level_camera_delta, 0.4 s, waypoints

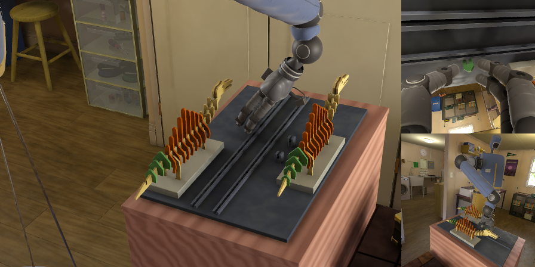R 91 885 1466, -54 84 10, -48 -21 -85, 31, tips 0 -28 177, 15 26 178, -15 26 178. Base. Camera 927, -3 53 85, 100 5 0

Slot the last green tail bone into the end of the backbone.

R500502500500500500488t500509500i500493500m500492500 B500500500
